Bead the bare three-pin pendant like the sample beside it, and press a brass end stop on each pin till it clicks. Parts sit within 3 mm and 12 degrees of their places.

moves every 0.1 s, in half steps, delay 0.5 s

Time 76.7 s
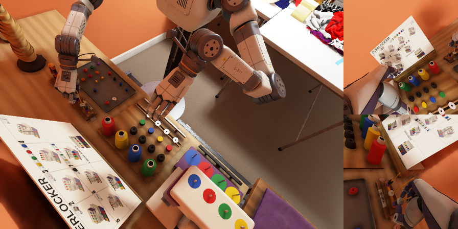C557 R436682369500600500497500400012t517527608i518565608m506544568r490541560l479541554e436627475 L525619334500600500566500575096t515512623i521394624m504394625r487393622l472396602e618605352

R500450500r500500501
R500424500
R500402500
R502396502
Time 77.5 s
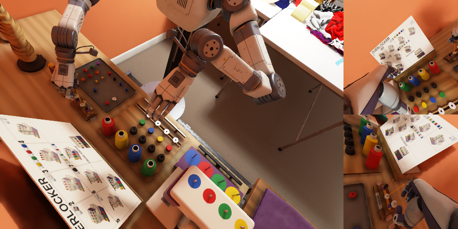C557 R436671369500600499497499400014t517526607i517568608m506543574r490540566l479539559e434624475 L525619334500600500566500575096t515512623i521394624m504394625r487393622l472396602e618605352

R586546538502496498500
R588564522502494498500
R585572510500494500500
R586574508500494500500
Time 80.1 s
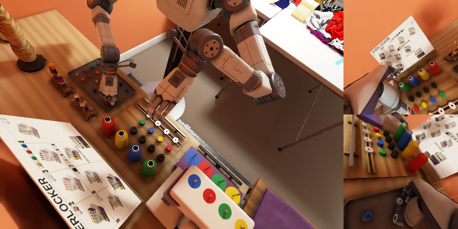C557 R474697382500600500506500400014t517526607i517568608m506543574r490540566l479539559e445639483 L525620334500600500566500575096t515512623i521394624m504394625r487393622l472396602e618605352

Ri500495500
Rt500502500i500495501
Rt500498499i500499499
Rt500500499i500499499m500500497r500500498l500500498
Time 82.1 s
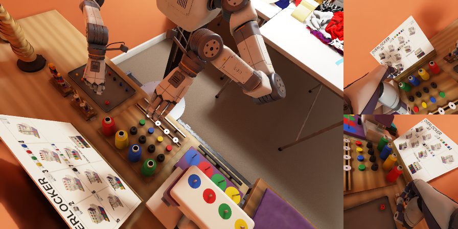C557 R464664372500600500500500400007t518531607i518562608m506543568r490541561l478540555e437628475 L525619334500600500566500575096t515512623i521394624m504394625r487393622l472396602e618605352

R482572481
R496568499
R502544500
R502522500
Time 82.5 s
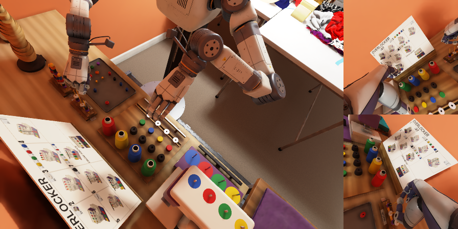C557 R452655361500600500497500400007t518531607i518562608m506543568r490541561l478540555e434619466 L525619334500600500566500575096t515512623i521394624m504394625r487393622l472396602e618605352

hold
hold
hold
hold
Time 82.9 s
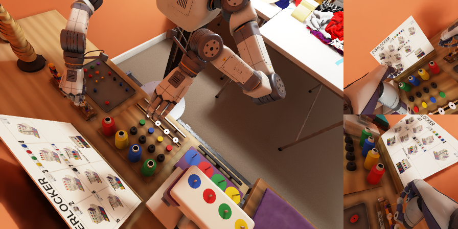C557 R448666357500600500497500400007t518531607i518562608m506543568r490541561l478540555e438622463 L525619334500600500566500575096t515512623i521394624m504394625r487393622l472396602e618605352

R498502502
R498506502
R498508502
R500508500
R500506500
R500506500
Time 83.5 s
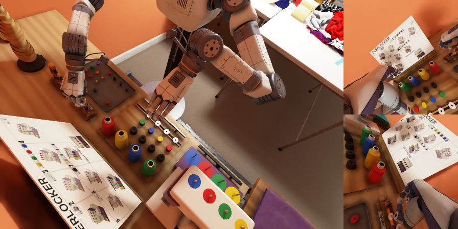C557 R449668357500600500497500400007t518531607i518562608m506543568r490541561l478540555e439623463 L525619334500600500566500575096t515512623i521394624m504394625r487393622l472396602e618605352

R500506500
R500508500
R500508500
R500508500
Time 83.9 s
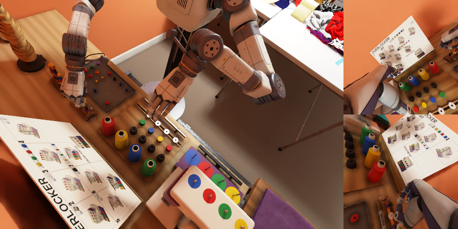C557 R448670358500600500497500400007t518531607i518562608m506543568r490541561l478540555e439624464 L525619334500600500566500575096t515512623i521394624m504394625r487393622l472396602e618605352

hold
hold
hold
R500508500
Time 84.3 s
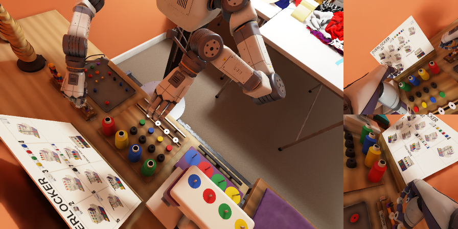C557 R448671358500600500497500400007t518531607i518562608m506543568r490541561l478540555e439624464 L525619334500600500566500575096t515512623i521394624m504394625r487393622l472396602e618605352

R500518500
R500534502
R500542502
R500540502
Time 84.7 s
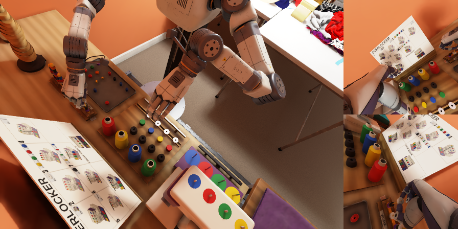C557 R448672358500600500497500400007t518531607i518562608m506543568r490541561l478540555e439624464 L525619334500600500566500575096t515512623i521394624m504394625r487393622l472396602e618605352

R500528500
R500514500
hold
hold
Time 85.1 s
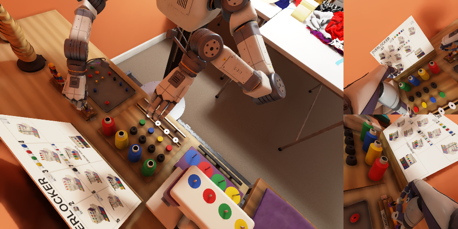C557 R448676358500600500497500400007t518531607i518562608m506543568r490541561l478540555e440626464 L525619334500600500566500575096t515512623i521394624m504394625r487393622l472396602e618605352

hold
Rt500500499i500499500
Rt500499500i500501500
Rt500497500i500503500
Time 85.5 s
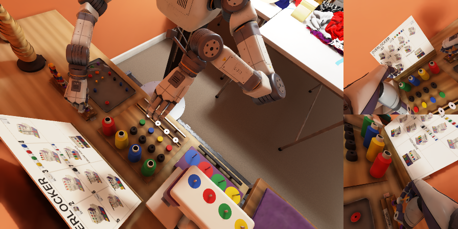C557 R448681358500600500497500400007t518531606i518562608m506543568r490541561l478540555e442628464 L525619334500600500566500575096t515512623i521394624m504394625r487393622l472396602e618605352

Rt500494501i500505499
Rt499496500i499504500
Ri499503500m500500501r500500501l500500501
Rm500500503r500500502l500500502
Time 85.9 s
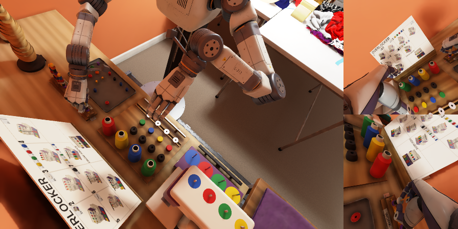C557 R448681358500600500497500400007t518531606i518562608m506543568r490541561l478540555e442628464 L525619334500600500566500575096t515512623i521394624m504394625r487393622l472396602e618605352

R500498500m500500504
R500490500m500500504r500500502l500500502
R500480500r500500502
R500458500m500500502r500500502l500500502
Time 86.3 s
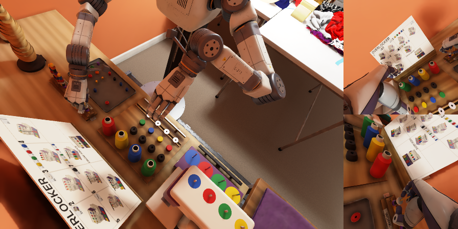C557 R448681358500600500497500400015t517525607i517567608m506543568r490541561l478540555e442628464 L525619334500600500566500575096t515512623i521394624m504394625r487393622l472396602e618605352

R500438500r500500502e480474499
R498416500e476466497
R498408500r500499501l501499501e476462495
R500410500
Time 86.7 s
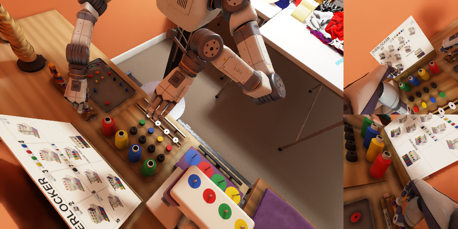C557 R448680358500600500497500400015t517526606i517568608m506543573r490541563l478540557e442628464 L525619334500600500566500575096t515512623i521394624m504394625r487393622l472396602e618605352

R500422500
R500444500
R500464500
R500484500
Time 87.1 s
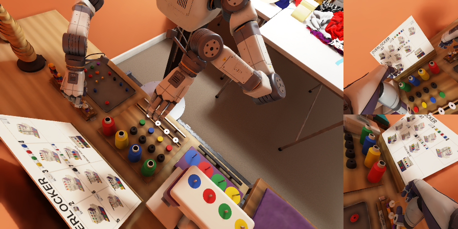C557 R448667358500600500497500400015t517526606i517568608m506543574r490541565l478540559e439623464 L525619334500600500566500575096t515512623i521394624m504394625r487393622l472396602e618605352

hold
hold
hold
Rt501500501i500501502m500500501
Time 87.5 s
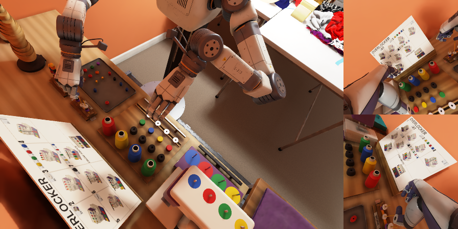C557 R448654358500600500497500400015t517526606i517568608m506543574r490540566l479539559e435617463 L525620334500600500566500575096t515512623i521394624m504394625r487393622l472396602e618604352

Rt501494509i500509511m499501512
Rt501481517i501523517m498515535
Rt499470515i504531512m499538546
Rt500470506i505523504m501557535
Rt498482500i505510500m502546515
Ri504505499m501527501
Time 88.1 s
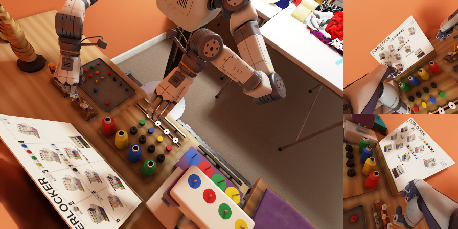C557 R448652358500600500497500400015t517525607i517568609m506543574r490540566l479539559e435617462 L525619334500600500566500575096t515512623i521394624m504394625r487393622l472396602e618604352

Rt498497500
hold
Ri500501500m500501500
R505500505t500512501i500484501m500487500
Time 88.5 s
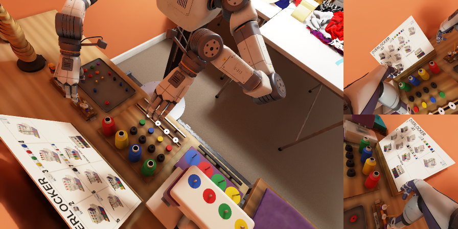C557 R448652358500600500497500400079t517496624i520601625m505580624r490540566l479539559e435617462 L525619334500600500566500575096t515512623i521394624m504394625r487393622l472396602e618604352

R512500514t500516501i500484501
R523502525t500513501i500488500m500488500
R533502537t500507501i500489500m500488500
R539508542i500488500m500488500
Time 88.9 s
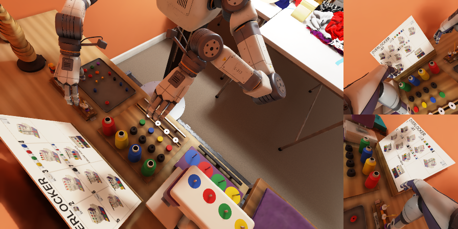C557 R448652358500600500497500400096t515488623i524605624m506606625r490540566l479539559e435617462 L525619334500600500566500575096t515512623i521394624m504394625r487393622l472396602e618604352

R537518539t500502498i500488500m500488500
R536532531t500508499i500488500m500488500
R531542524t500510500i500489500m500488500
R530548520t500512500i500494500m500490500
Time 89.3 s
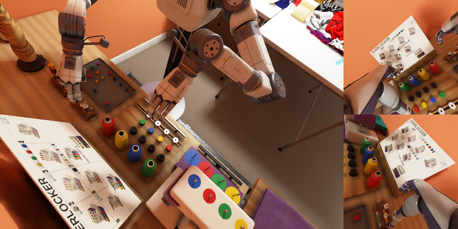C557 R450652360500600500497500400075t515502626i524590625m506593625r490540566l479539559e435618464 L525620334500600500566500575096t515512623i521394624m504394625r487393622l472396602e618604352

R526550518t500511500i500497500m500495500
R526552516t500511500m500497500
R526552516t500501500i500497500m500498500e510520515
R524552513t500502499i499497499m500497499r500501498l500500498
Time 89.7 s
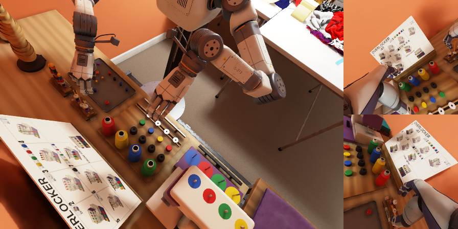C557 R458655368500600500497500400054t515507624i524575626m506578625r490540566l479539559e434622470 L525619334500600500566500575096t515512623i521394624m504394625r487393622l472396602e618604352

R519554511t500502500i500499500m500499500r500501500l501500500
R513558508t500506499i500499499m500499499r500500499l500500499
R507558505i500499500m500499500r500500497l500500498
R504554503t500501500i500501500m500501500r500500501l500500501
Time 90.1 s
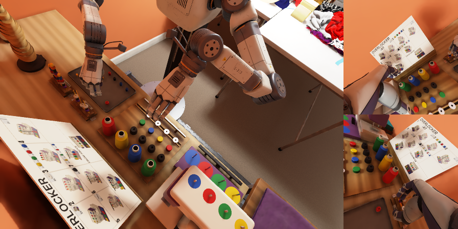C557 R463663371500600500497500400034t515520624i524568626m506569625r490540566l479539559e437627473 L525619334500600500566500575096t515512623i521394624m504394625r487393622l472396602e618604352

R502544502t500502500i499500500m500499500r499500500l501500500
R500530500t500499501i500502501m500502501r500500502l500500502
Rl500500501
hold
